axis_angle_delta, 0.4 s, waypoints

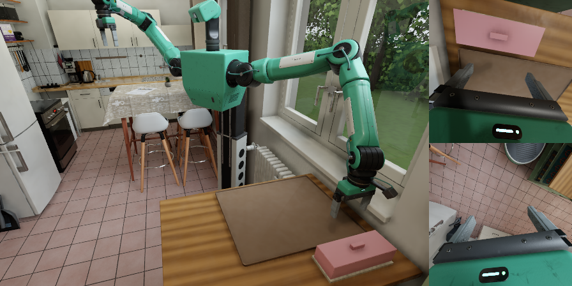R 397 -419 709, 0 0 -100, 0 100 0, 110. L 268 806 196, -1 0 -100, 83 -56 -1, 110. Base. Camera 996 850 757, -66 -60 -45, -66 75 -2

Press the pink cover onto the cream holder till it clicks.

done
